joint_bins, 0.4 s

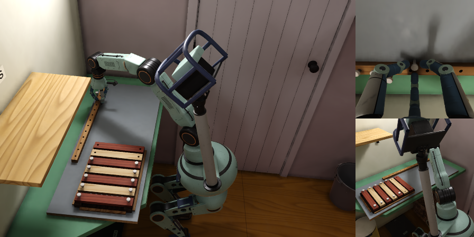R joints 33 23 73 8 73 -89, 488 -290 59, 0 0 -100, 58 81 0, 26, tips 0 -21 146, 18 11 147, -19 10 147. Torso joints 56. Base. Camera 182 1256 1262, -7 -76 -65, -100 3 6

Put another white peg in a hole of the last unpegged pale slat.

128 128 129 128 127 128 0 128 133 128 123 125 127 132 126 128 128 128 128 128
